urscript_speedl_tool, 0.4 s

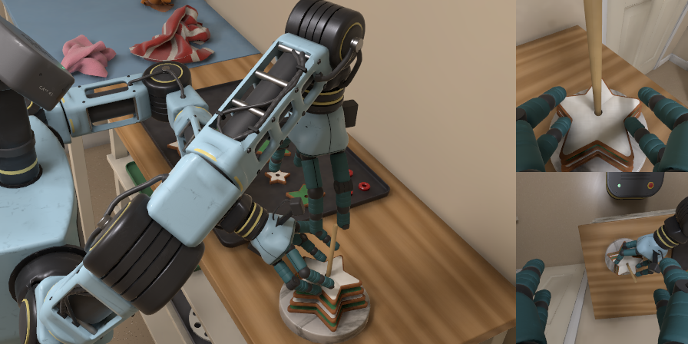R 85 542 671, 0 100 0, -37 0 93, 112, tips 19 -66 131, 19 66 131, -19 66 131, -19 -66 131. L 140 810 793, 83 53 -16, -19 0 -98, 71, tips 19 44 131, 19 -44 130, -19 -42 131, -19 33 132. Base. Camera 912, 2 61 79, 100 -4 0

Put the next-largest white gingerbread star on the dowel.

speedl(in_tool([0.000, 0.000, 0.000, 0.00, 0.00, 0.00]), a=5) # right
rq_move(0) # right
set_thumb([0.000, 0.000, 0.000]) # right
set_index([0.000, 0.000, 0.000]) # right
set_middle([0.000, 0.000, 0.000]) # right
set_ring([0.000, 0.000, 0.000]) # right
speedl(in_tool([-0.001, 0.000, 0.002, 0.00, 0.00, 0.00]), a=5) # left
rq_move(92) # left
set_thumb([0.000, 0.000, 0.000]) # left
set_index([0.000, 0.000, 0.000]) # left
set_middle([0.000, -0.009, 0.001]) # left
set_ring([0.000, 0.037, 0.006]) # left
set_base([0.000, 0.000, 0.000])
